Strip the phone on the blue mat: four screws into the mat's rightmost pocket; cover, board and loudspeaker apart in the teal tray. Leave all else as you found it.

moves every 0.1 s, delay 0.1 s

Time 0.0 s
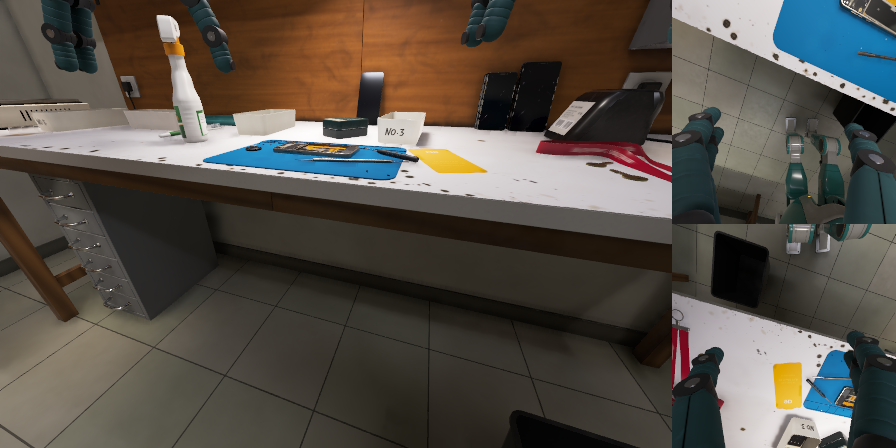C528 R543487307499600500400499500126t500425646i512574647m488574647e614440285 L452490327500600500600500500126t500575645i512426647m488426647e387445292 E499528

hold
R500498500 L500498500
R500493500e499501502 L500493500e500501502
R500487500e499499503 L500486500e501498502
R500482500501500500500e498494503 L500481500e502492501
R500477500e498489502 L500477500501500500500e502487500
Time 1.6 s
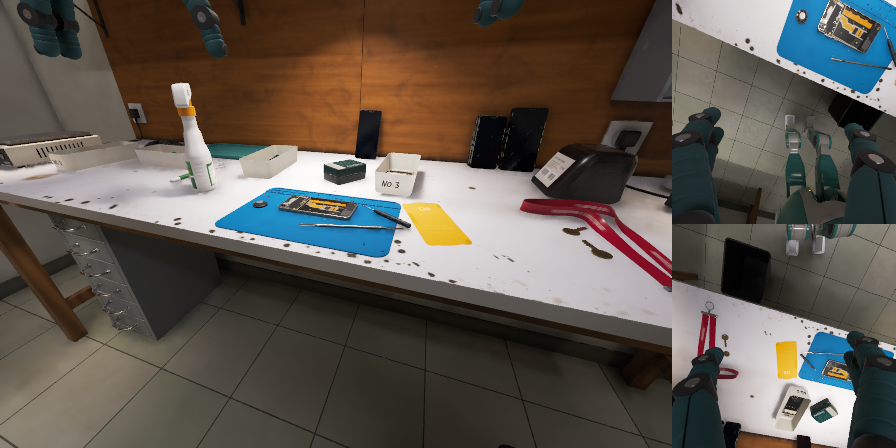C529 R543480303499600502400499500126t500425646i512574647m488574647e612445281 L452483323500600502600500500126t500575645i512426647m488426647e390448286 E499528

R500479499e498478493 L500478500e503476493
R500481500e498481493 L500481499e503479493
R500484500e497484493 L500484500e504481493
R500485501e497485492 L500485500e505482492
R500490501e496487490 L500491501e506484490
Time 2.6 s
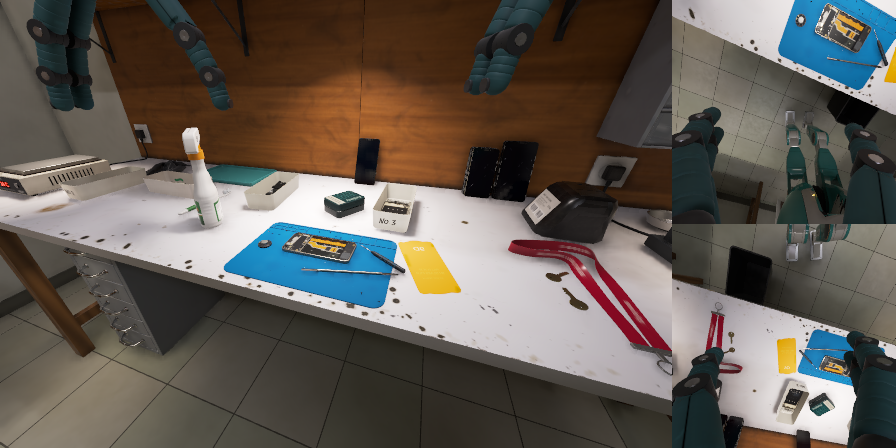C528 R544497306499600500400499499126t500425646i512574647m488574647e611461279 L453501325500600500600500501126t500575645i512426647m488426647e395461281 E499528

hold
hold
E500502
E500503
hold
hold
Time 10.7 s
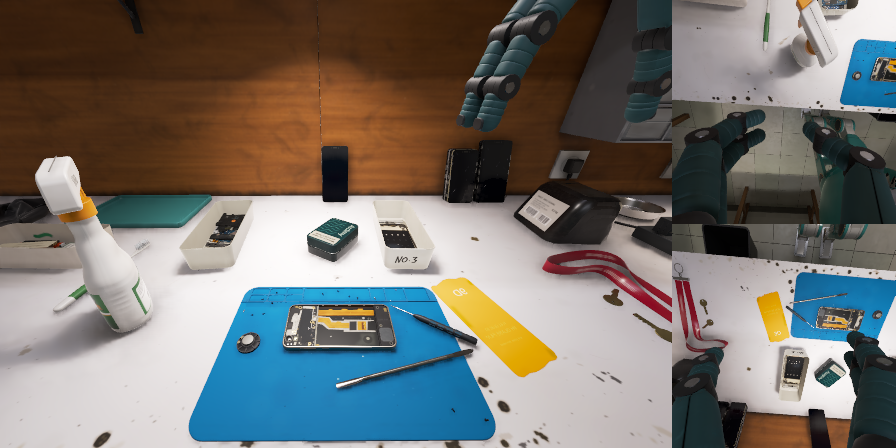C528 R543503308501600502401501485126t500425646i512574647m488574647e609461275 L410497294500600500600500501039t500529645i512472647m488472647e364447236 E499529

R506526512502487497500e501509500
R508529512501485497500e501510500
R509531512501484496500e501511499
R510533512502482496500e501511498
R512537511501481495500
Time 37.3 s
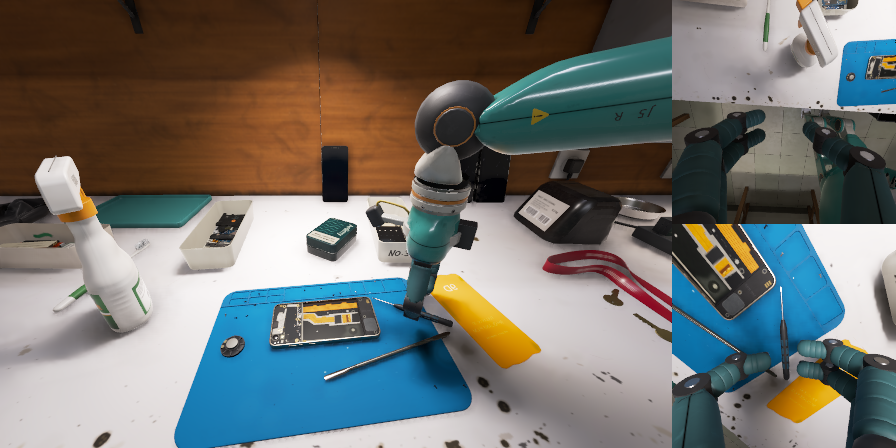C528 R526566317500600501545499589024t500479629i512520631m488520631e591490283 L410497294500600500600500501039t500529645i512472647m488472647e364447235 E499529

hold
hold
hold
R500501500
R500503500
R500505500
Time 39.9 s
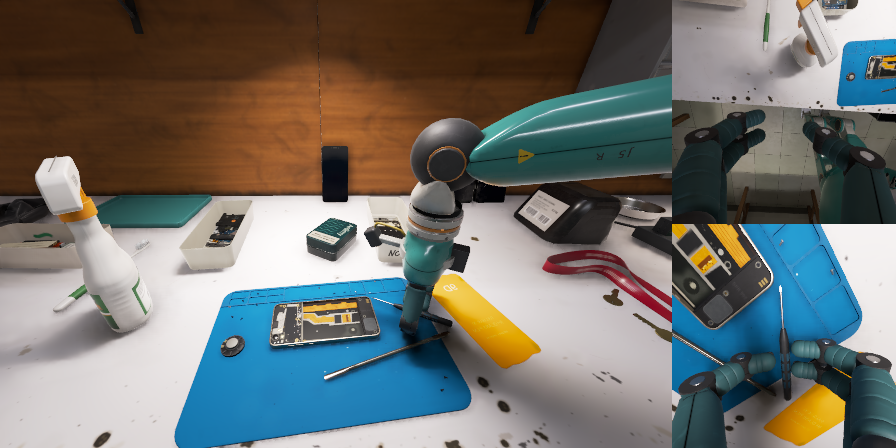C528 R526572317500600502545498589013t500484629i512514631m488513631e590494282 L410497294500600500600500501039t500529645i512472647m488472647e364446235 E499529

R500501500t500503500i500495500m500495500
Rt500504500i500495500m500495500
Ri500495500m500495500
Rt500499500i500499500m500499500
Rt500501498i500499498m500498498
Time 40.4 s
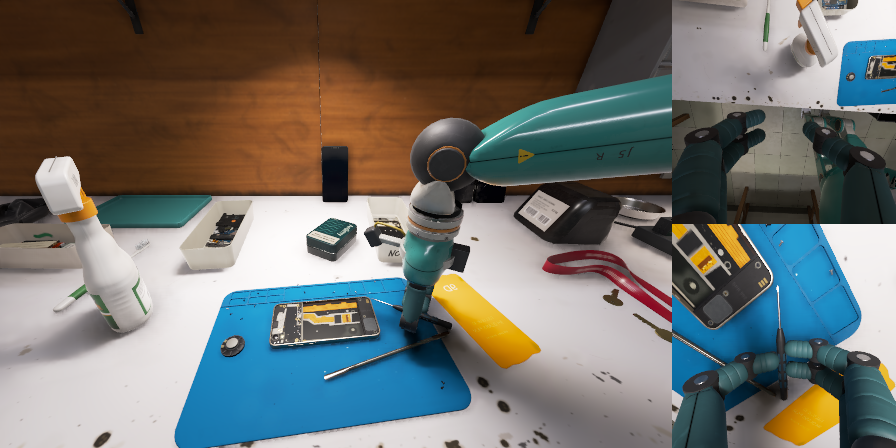C528 R526572317500600502545498589004t500487630i512508631m488508631e590494282 L410497294500600500600500501039t500529645i512472647m488472647e364447236 E499529

Rt500502498i500498498
Rt500504499m500497499
hold
hold
hold
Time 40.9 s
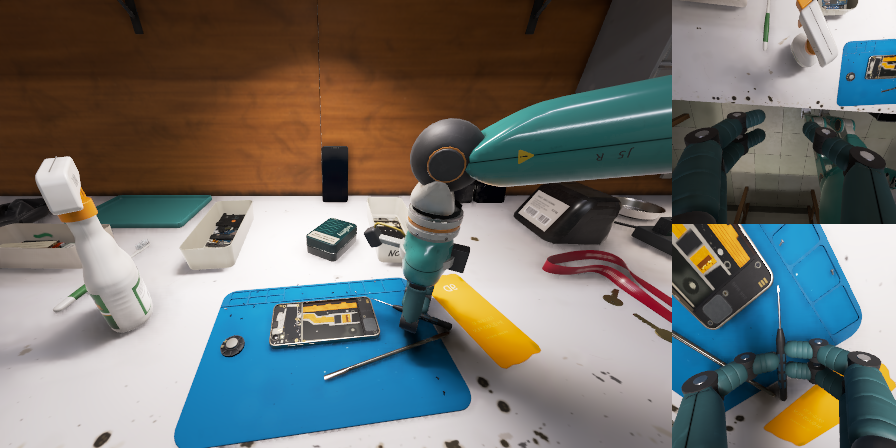C528 R526572317500600502545498589004t500487629i512509630m488508631e590494282 L410497294500600500600500501039t500529645i512472647m488472647e364447236 E499529

hold
R501496500
R501490500499501499500
R500485501498507497500t500503498i500497499m500497498
R498484501497513494500t500504498m500497498
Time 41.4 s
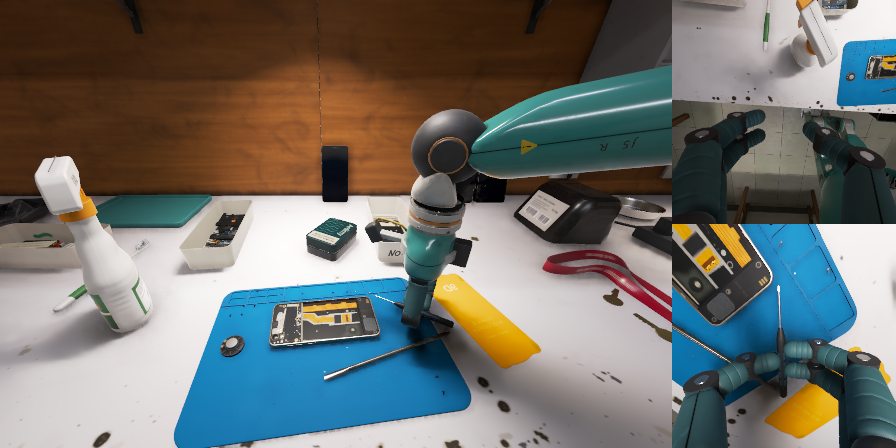C528 R527570317501600501547499588003t500488629i512508630m488507631e590493282 L410497294500600500600500501039t500529645i512472647m488472647e364446235 E499529

R498485500496516493500i500496499m500496498
R497486500495516493500t500505498
R497487501495516494500t500505497m500495497
R496487501495516494500t500506497i500496498
R496487500494516494500
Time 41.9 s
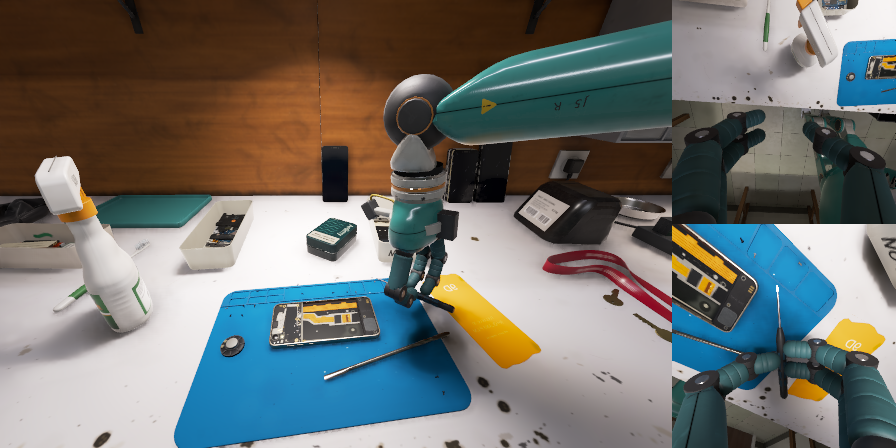C528 R526562317512599490570498571002t500488629i512507631m488507631e583489286 L410497294500600500600500501039t500529645i512472647m488472647e364446235 E499529

R496488500493516495500
R495488500493516495500
R494489500493516496500
R494489500494516496500
R495490500493516496500
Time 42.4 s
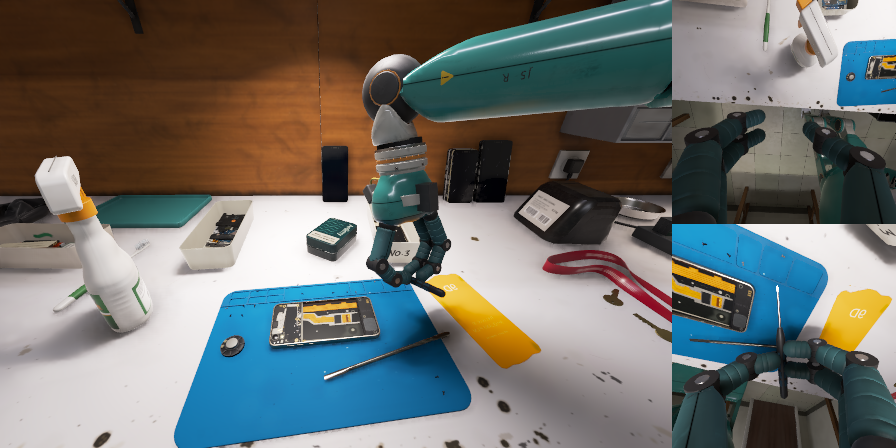C528 R523555317515595474588499547002t500488630i512508631m488507631e575487289 L410497294500600500600500501039t500529645i512472647m488472647e364446235 E499529

R495490500493516497500
R494490499493517498500
R493490499492517498500
R493492499492516498500
R493492500492516499500e492494503
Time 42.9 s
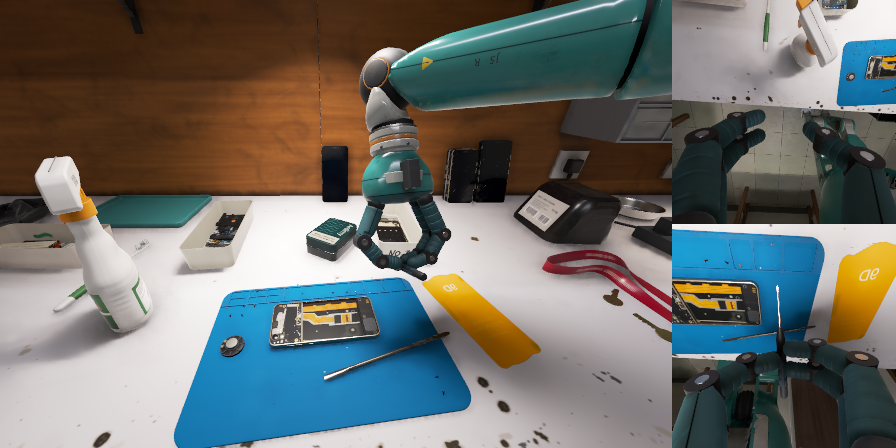C528 R519550316509590456598498518002t500488630i512508631m488507631e569487291 L410497294500600500600500501039t500529645i512472647m488472647e364447236 E499529

R493492500492516500500e494494502
R493492499492516500500
R493493499492516501500
R493494499492516501500
R493493499492516501500
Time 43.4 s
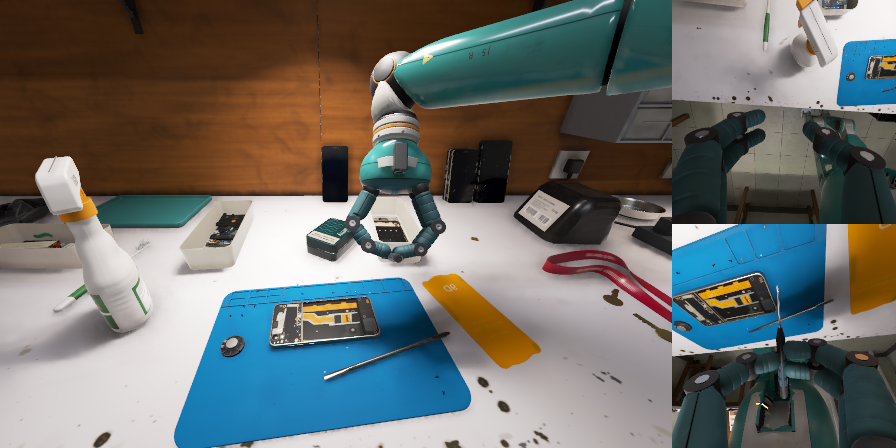C528 R515545315494582443599499488002t500488630i512508631m488507631e566486291 L410497294500600500600500501039t500529645i512472647m488472647e364446235 E499529

R493494498493516502500
R493494498493517503500
R493495498492517503500
R493495498492516503500
R492496498493516504500
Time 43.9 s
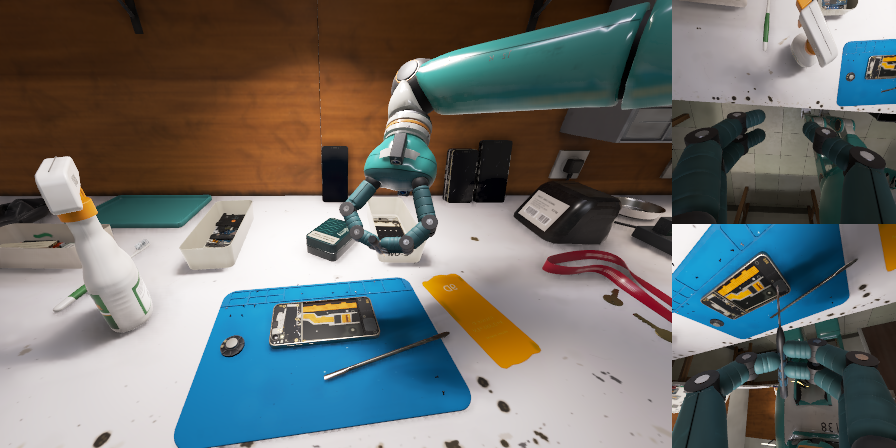C528 R511542314472572437591499458002t500488630i512508631m488507631e569488290 L410497294500600500600500501039t500529645i512472647m488472647e364447235 E499529

R492495498494516505500
R493496497494516505500
R493496497493516505500
R493496498494517506500
R493497497494517506500
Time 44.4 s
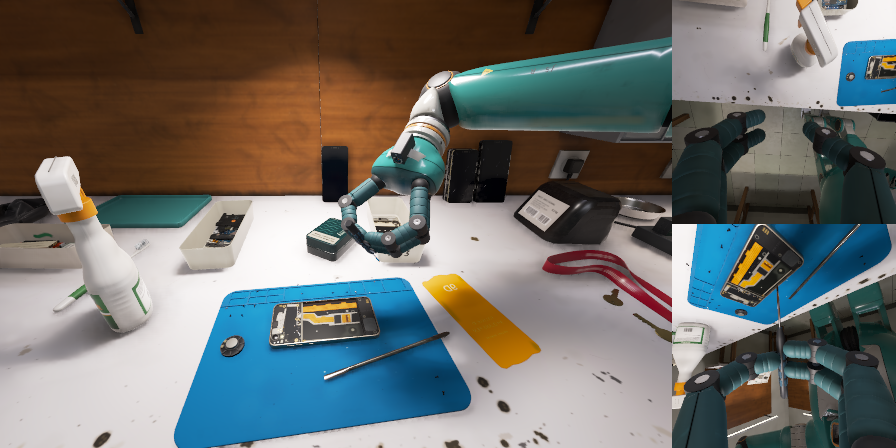C528 R506539313447561441574499433002t500488630i512508631m488507631e578494287 L410497294500600500600500501039t500529645i512472647m488472647e364446235 E499529

R493497497494516506500
R493497497495516507500
R493498497496516507500
R493498497496516507500
R493498497496516507500
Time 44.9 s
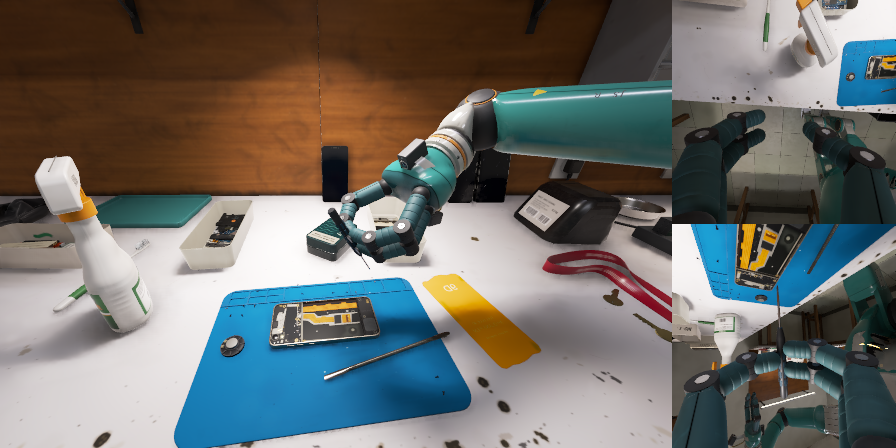C528 R501537312425549456551500414002t500488630i512508631m488507631e590501279 L410497294500600500600500501039t500529645i512472647m488472647e364446235 E499529

R494499497497517508500 L503500501t500496500i500504500m500504500
R494499497497517508500 L520503503i500505500m500505500
R495499497498516508500 L539505506t500496500i500505500m500505500
R495499497498516508500 L548506509t500500501i500501500m500501500
R495499497498516508500 L549506509t500494499i500504499m500504499
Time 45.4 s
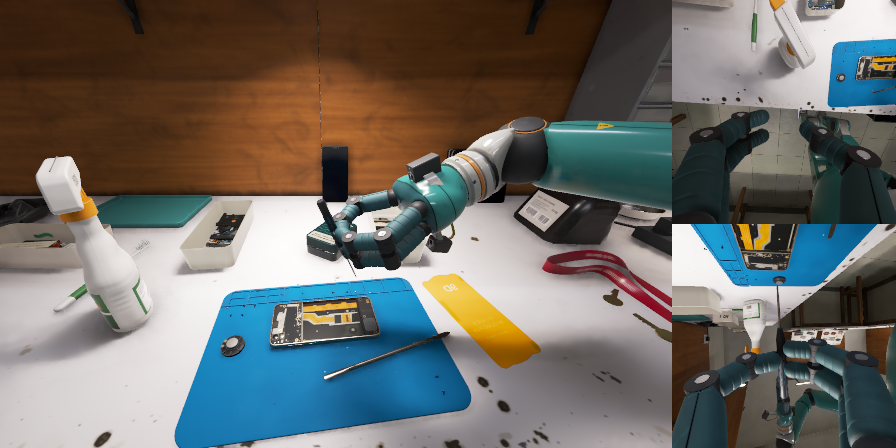C528 R498536311409535480522500402002t500488630i512508631m488507631e600509268 L422498296500600500600500501031t500525645i512477647m488477647e366449243 E499529

R494499497499516509500 L548507508t500497500i500502500m500502500
R495500496500516509500 L548507508t500495498i500504499m500504499e527508541
R496500497501517508500 L548506508t500501500i500499500m500499500e530506539
R497500497501516507500 L545505507i500500501m500500501e530506534
R498500498500509505500 L528504504t500502501i500499501m500499501
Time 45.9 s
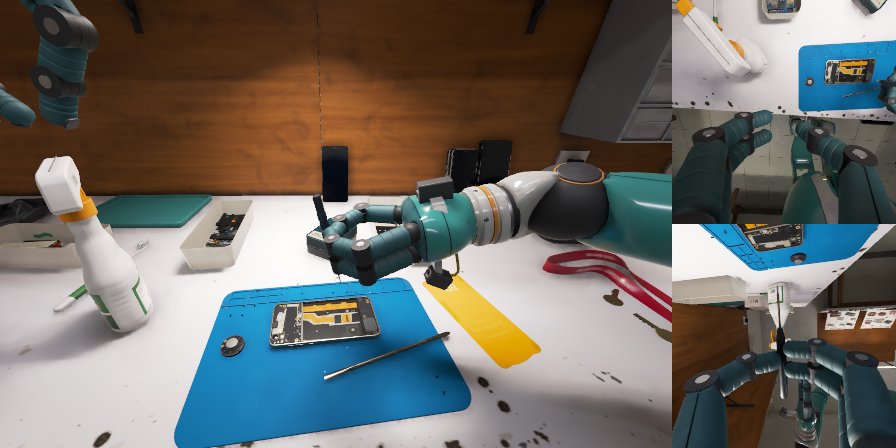C528 R495535310403521509491500400002t500488630i512508631m488507631e606517255 L448501300500600499600500501025t500521644i512479646m488479646e379455266 E499529

R499500499500503502500 L509501502
R499500500
L499501500
hold
hold
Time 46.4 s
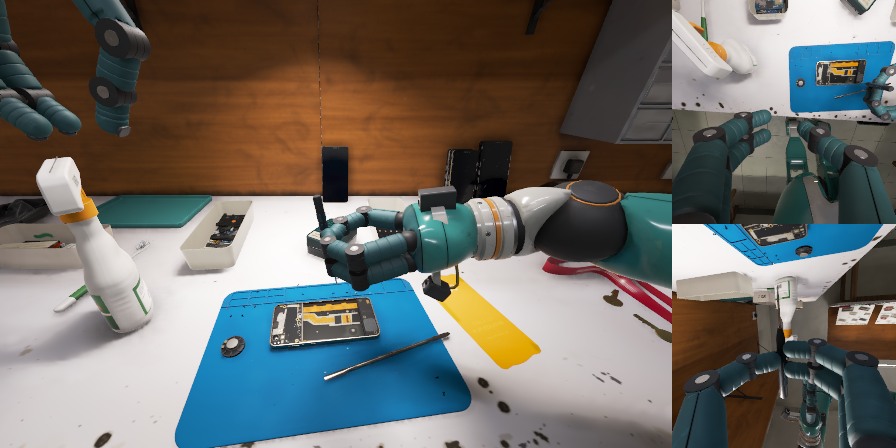C528 R495536310403518514486500401002t500488630i512508631m488507631e607519251 L453502300500600500600500501027t500523645i512479647m488479647e384456271 E499529

R498501499501507503500 L520502503
R497501498501514507500 L540505507
R498501497502516508500 L549507508
R498499498503516508500 L549506509
R497500497503516508500 L548506508
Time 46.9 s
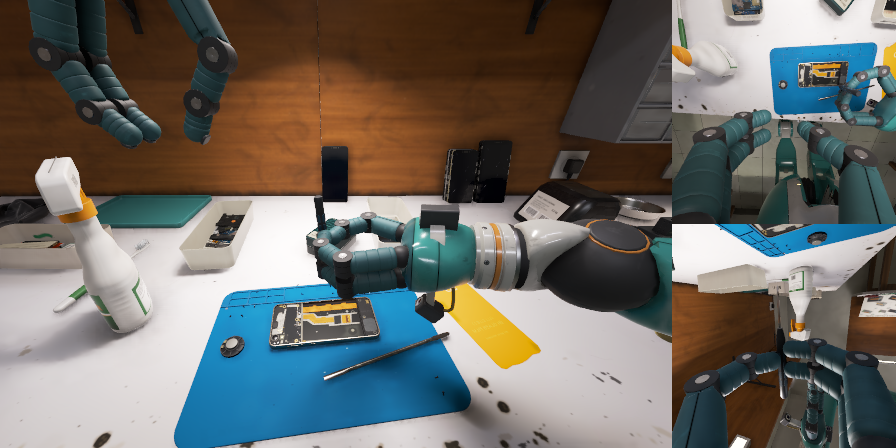C528 R494536310406509533467500406002t500488630i512508631m488507631e607524245 L469505303500600499600500501027t500523645i512479647m488479647e395458280 E499529

R498501498503515507500 L548506508501500500500
R499500499502510504500 L548506508
L545506508
L528504505
R500501500
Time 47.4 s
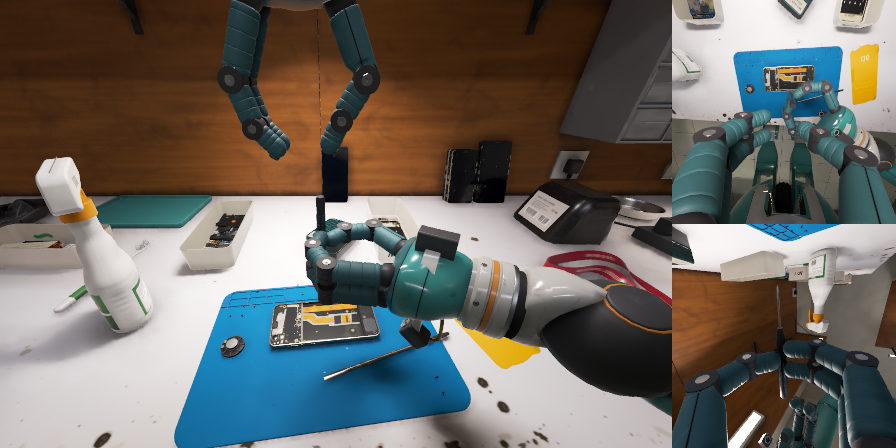C528 R493535310413500549451500413002t500488630i512508631m488507631e604531236 L494508307499600500600501501027t500523645i512479647m488479647e420460291 E499529

hold
hold
L501516501498500498500
L502531501497501497500
L501533501
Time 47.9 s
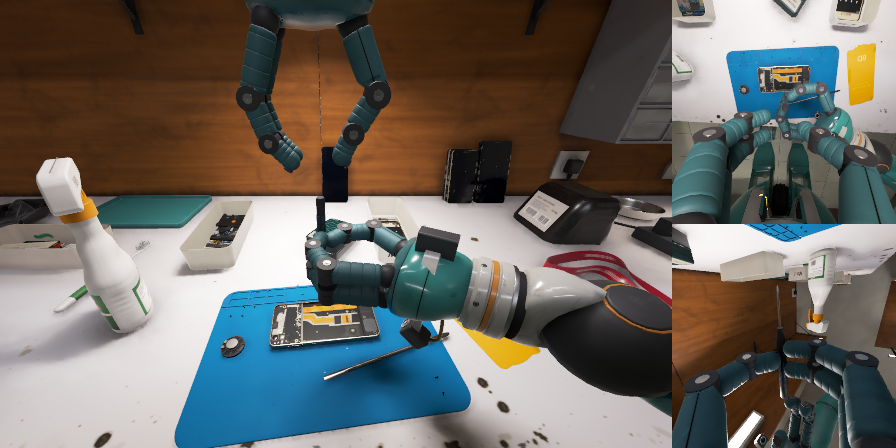C528 R493536309413500549451500413002t500488630i512508631m488507631e604531236 L495513307501600498600499501027t500523645i512479647m488479647e421462291 E499529

L500524500
L500521500500500500500
L500520500
L500513500
hold
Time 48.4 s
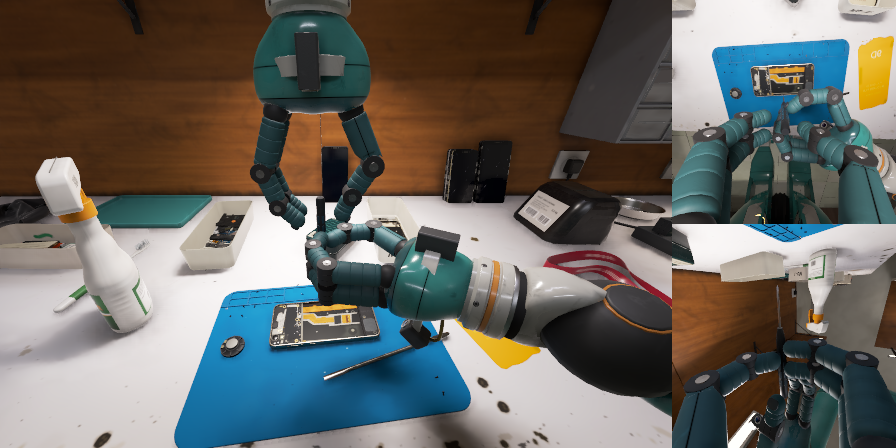C528 R493536309413500549451500413002t500488630i512508631m488507631e604531236 L495525308502600497600498501027t500523645i512479647m488479647e421470291 E499529

hold
hold
hold
L500499501499499500500t500496500i500505500m500505500
Li500506500m500506500
L500499500500500500500t500495500i500506500m500506500
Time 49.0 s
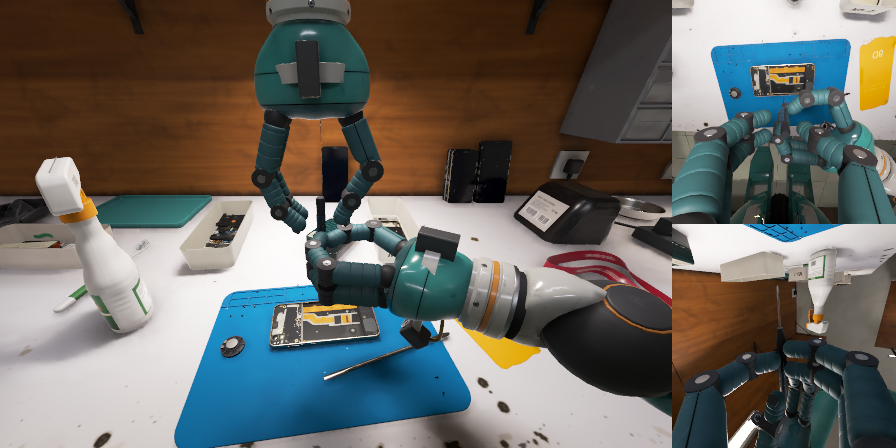C528 R493536309413500549451500413002t500488630i512508631m488507631e604531236 L495525308502600496600498501023t500521645i512481647m488481647e421471291 E499529

Lt500495500i500506499m500506499
L500500500i500506500m500506500
Lt500496500i500505500m500505500
Lt500496500i500505500m500505500
Rt500506496i500496499m500495498 Lt500496500i500506500m500506500
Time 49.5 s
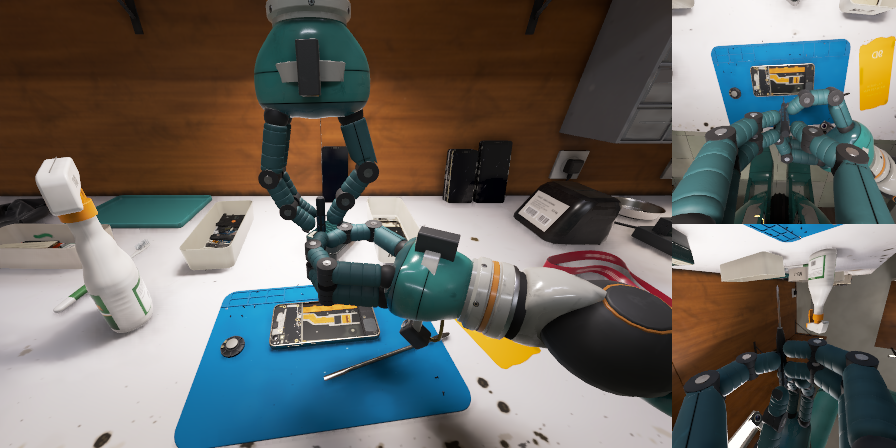C528 R493536309413500549451500413002t500488630i512508631m488507631e604531236 L495525308502600497600498501009t500515645i512489647m488489647e421471291 E499529

Lt500495500i500506500m500505500
Lt500495500i500505500m500505500
Lt500498499i500502499m500501499
Li500503498m500501499
Lt500498498
Lt500495499i500506498m500503500
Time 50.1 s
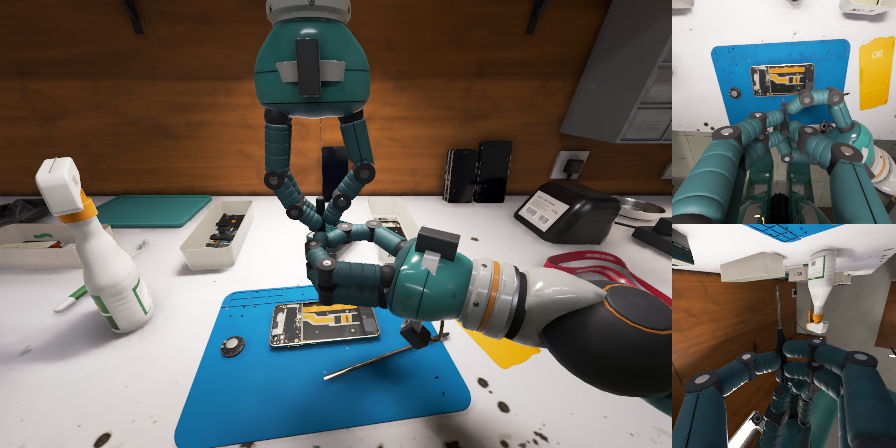C528 R493536309413500549451500413002t500488630i512507631m488507631e604531236 L495525308502600496600498501001t500512645i512492647m488495646e421471291 E499529

hold
hold
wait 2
Lt500495498i500507497m500501499
Lt500491496i500510496m500504498
Lt500486493i500514494m500508496
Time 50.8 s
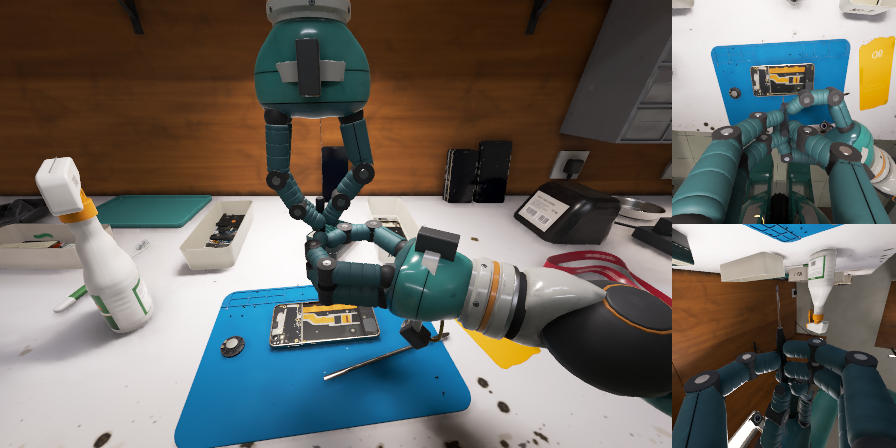C528 R493536309413500549451500413002t500488630i512507631m488507631e604531236 L495525307502600496600498501000t500511646i512492647m488498646e421471291 E499529

Lt500485493i500515493m500508496
hold
Li500516493
Rt500504497i500497498m500496498
Rt500502499i500499499m500499499
Rt500499500i500501500m500501500
Rt500498500i500502500m500502500
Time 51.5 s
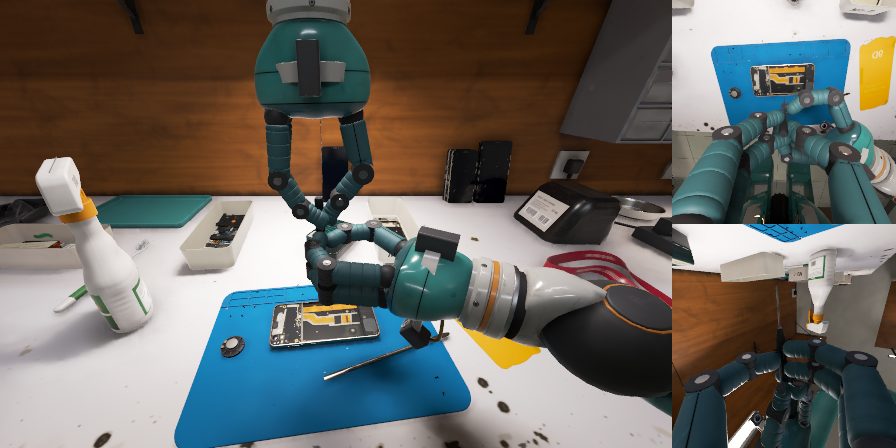C528 R493536309413500549451500413002t500488629i512507631m488508631e604531236 L495525308502600497600498501000t500509645i512492647m488501644e421471291 E499529

Rt500496500i500504500m500504500
Rt500495500i500505500m500505500
R500500500t500489501i500513500m500513500
Rt500489500i500514500m500514499
Rt500492500m500511499
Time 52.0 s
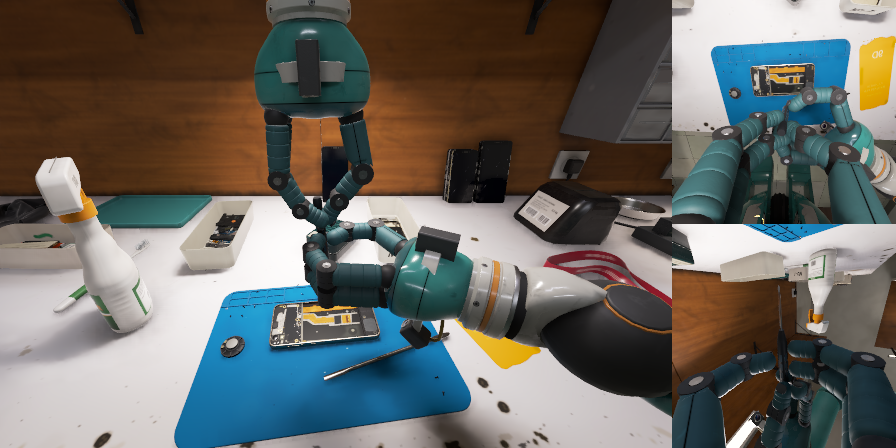C528 R493536309413500549451500413015t500482630i512514631m488514632e604531236 L495525307502600496600498501000t500508645i512492648m488501644e421471291 E499529

hold
Rt500499500m500502500
hold
hold
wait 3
R503500498
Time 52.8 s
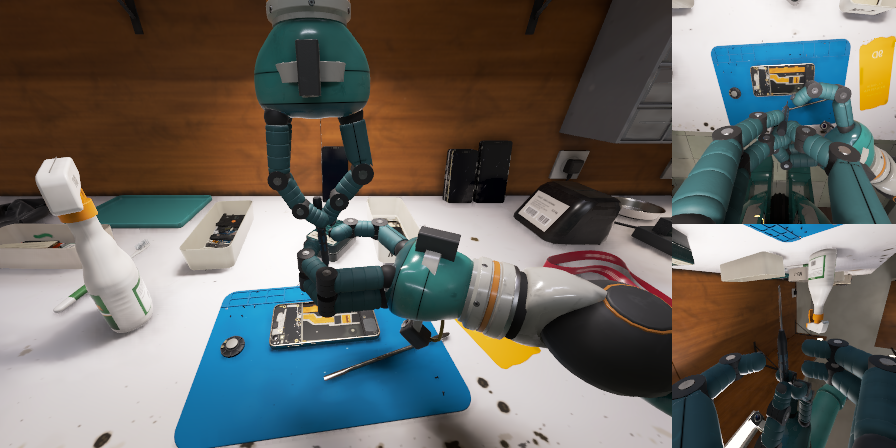C528 R493536309413500549451500413033t500474630i512525631m488524631e604531236 L495525307502600496600498501000t500508645i512492648m488501644e421471291 E499529

R519500489
R536499480
R545496479
R546494483
R545493485 Lt500488494i500517492
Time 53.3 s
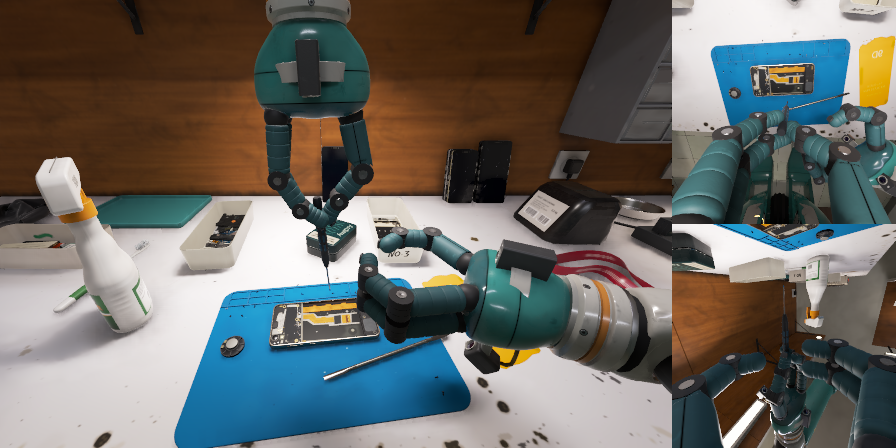C528 R509535302413500549451500413033t500474630i512525631m488524631e610531221 L495525307502600497600498501000t500508645i512492648m488501644e421471291 E499529

R545493486
R545492486
R545492485
R545493485
R546493486
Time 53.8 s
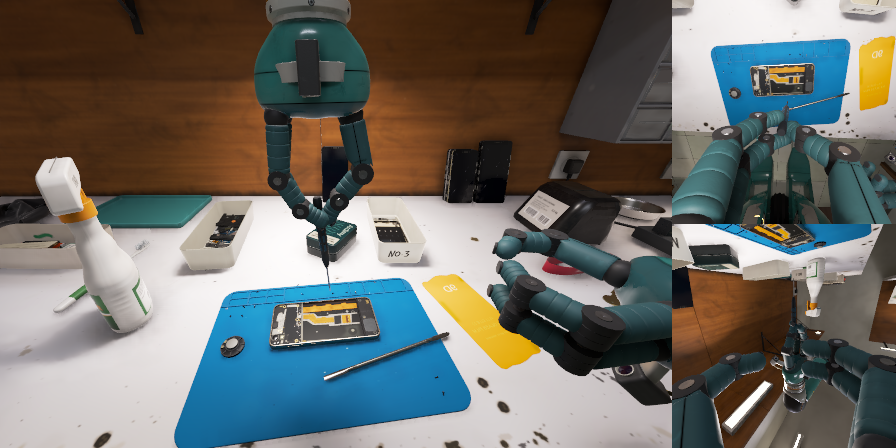C528 R534531294413500549451500413033t500474630i512525631m488524631e617525200 L495525307502600496600498501000t500509645i512492648m488501644e421471291 E499529

R546493486
R542494487
R526496492
hold
hold
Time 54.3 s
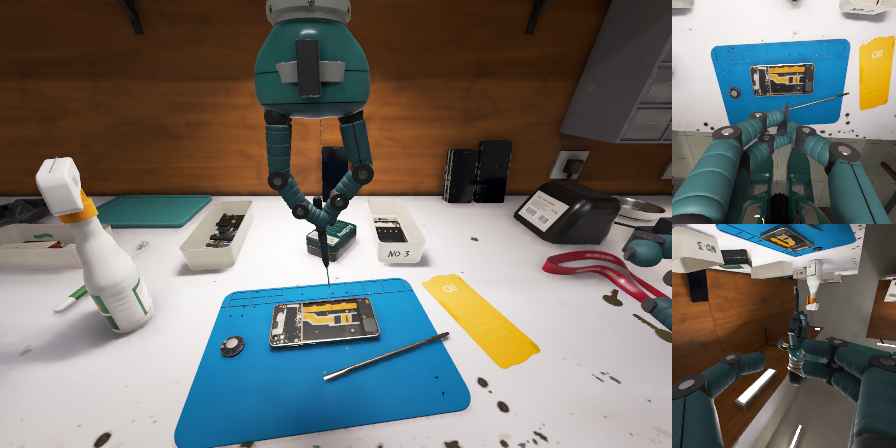C528 R554527287413500549451500413033t500474630i512525631m488524631e620518186 L495525307502600496600498501000t500509645i512492648m488501644e421471291 E499529

hold
hold
hold
L494501506500523500500
L488502512501547500500
R500500500 L485505515501556500500
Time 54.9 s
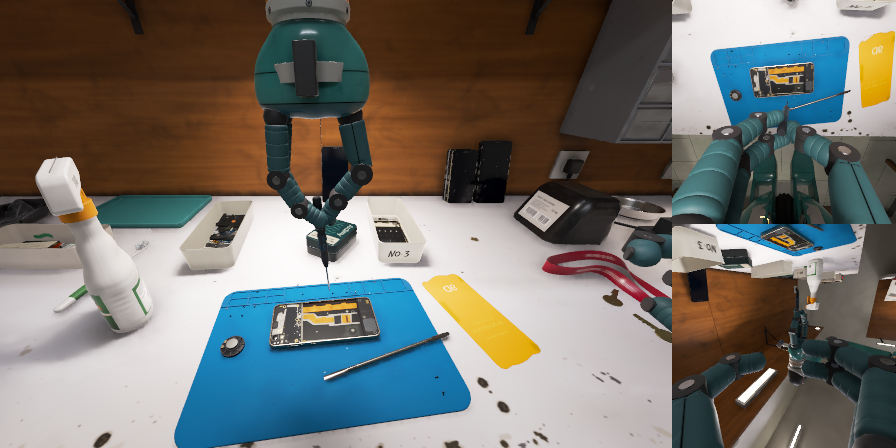C528 R553528287413500549451500413033t500474630i512525631m488524631e620518186 L494525308502600496599498488000t500509645i512492648m488501644e420471291 E499529

L486507514501557500500
L487510513501557500500i500518491
L487512513501557500500
L487515512501557500500
L487517511500557499500
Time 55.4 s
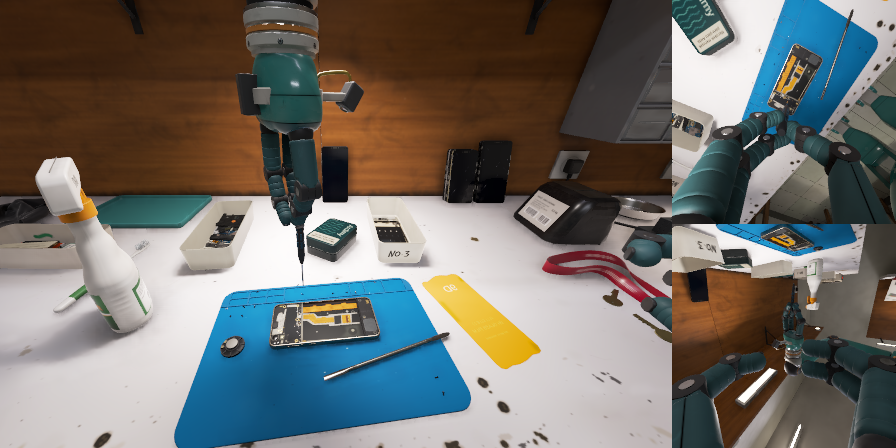C528 R553528287413500549451500413033t500474630i512525631m488524631e620518186 L487530316499600498538499408000t500509645i512492647m488501644e417471290 E499529

L487520511500557499500
L488520510501557499500
L494513505500557499500
L499505501500553499500
L501505500500533500500
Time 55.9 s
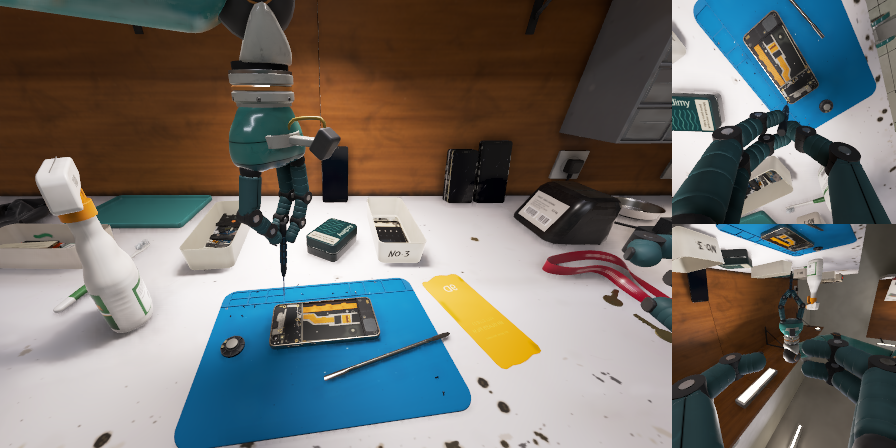C528 R553528287413500549451500413033t500474630i512525631m488524631e620518186 L481539321500600500438499422000t500509645i512492647m488501644e414474289 E499529

L501510499500512500500
L501508499
L500503500
hold
hold
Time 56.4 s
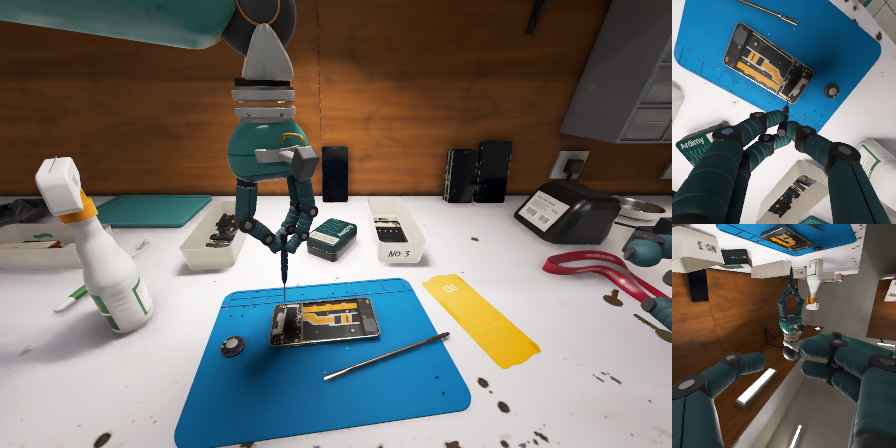C528 R553528287413500549451500413033t500474630i512525631m488524631e620518186 L481542321500600500418500443000t500509645i512492647m488501644e414476288 E499529

hold
L500501499
L500502499
L499503499
L500503499
L500503499
hold
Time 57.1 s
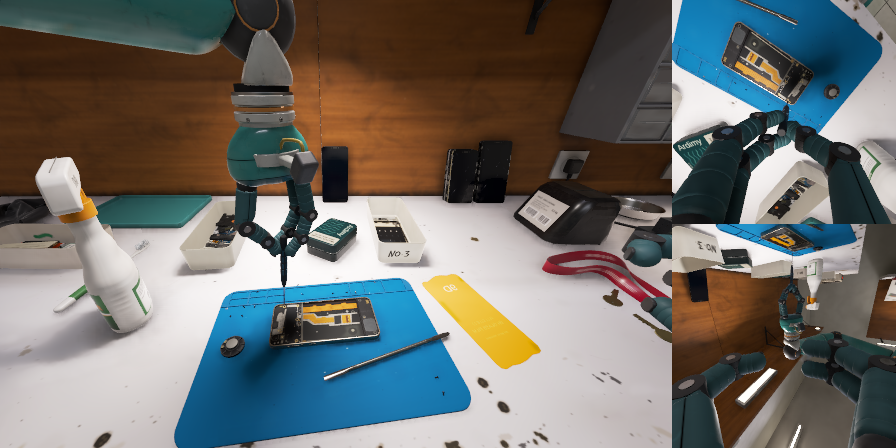C528 R553528287413500549451500413033t500474630i512525631m488524631e620518186 L481543321500600500418500443000t500509645i512492647m488501644e414476288 E499529

L500502500
L500502500
L500503500t500489495i500519490
L500502500
L500500500
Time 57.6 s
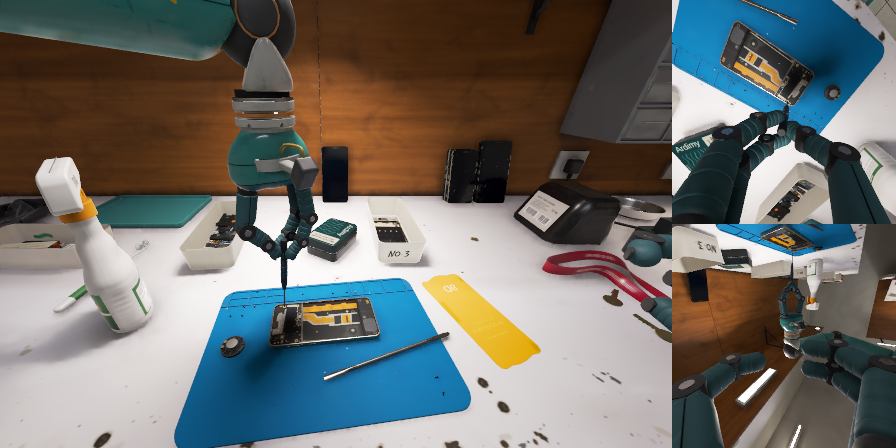C528 R553528287413500549451500413033t500474630i512525631m488524631e620518186 L481545320500600500418500443000t500509645i512492647m488501644e414477288 E499529

hold
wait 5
L500501500
hold
L499502500500490500500
L498502501500477500500
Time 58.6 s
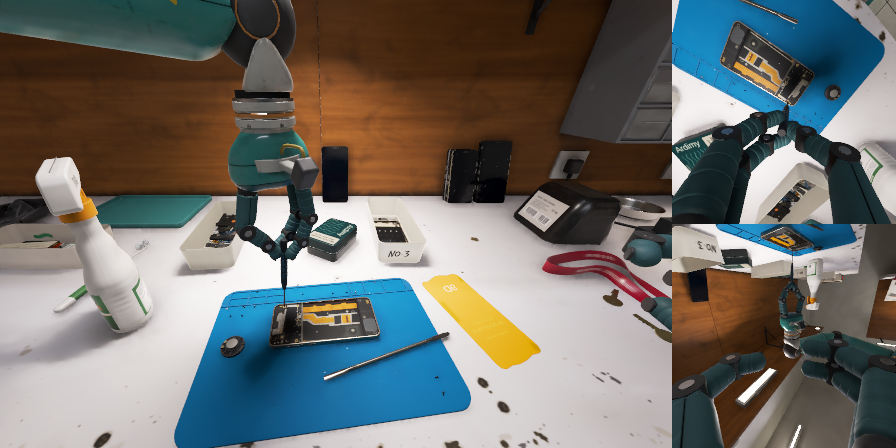C528 R553528287413500549451500413033t500474630i512525631m488524631e620518186 L481545320500600500418500443000t500509645i512493647m488501644e414477288 E499529

L498502501500470500500
L498502501500469500500
L498502501500469501500i500517491
L497503501500468501500
L497503500500468500500
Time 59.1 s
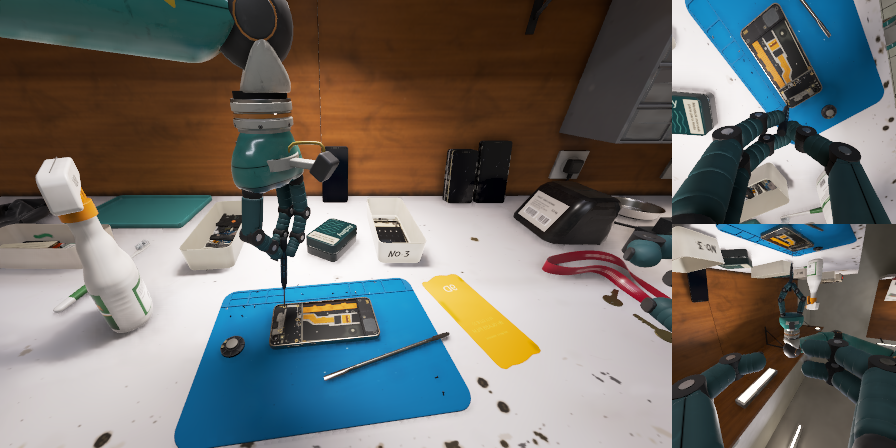C528 R553528287413500549451500413033t500474630i512525631m488524631e620518186 L481545321500600500455500410000t500509645i512493647m488501644e413478288 E499529

L497502500500468500500
L498502500500469501500
L498502500500469501500
L497503499500468500500
L497502498500468500500
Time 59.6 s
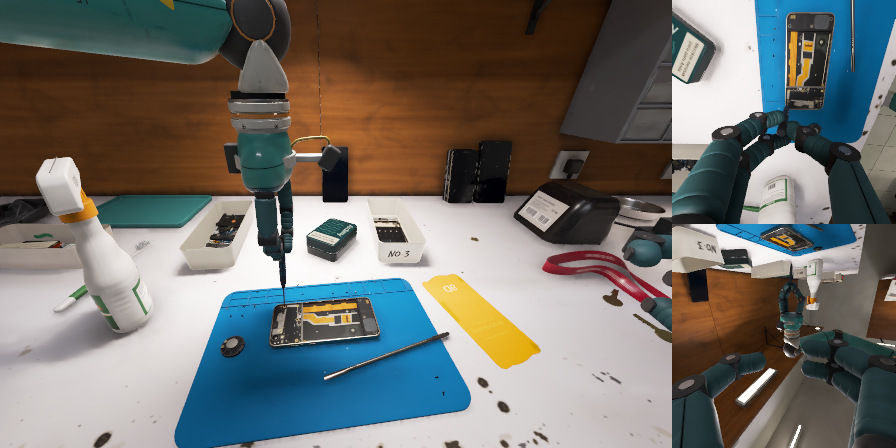C528 R553528287413500549451500413033t500474630i512525631m488524631e620518186 L480545321500600500512500401000t500509645i512493647m488501644e413479288 E499529

L497502498500469500500
L498503499500469501500
L498502499500468501500
L498502498500468500500i500518491
L498503498500469500500
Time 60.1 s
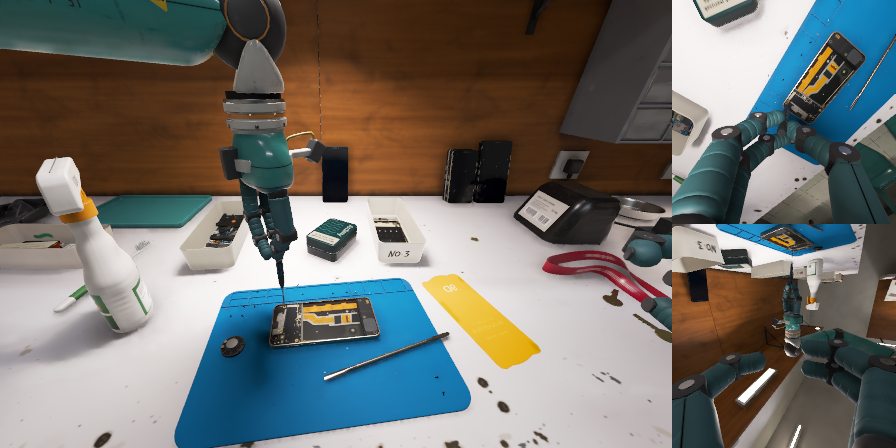C528 R553528287413500549451500413033t500474630i512525631m488524631e620518186 L479545320500600499565500424000t500509645i512493647m488501644e412480287 E499529

L499503498500470501500
L499502498500479501500
L499502498500491500500
hold
L499503500
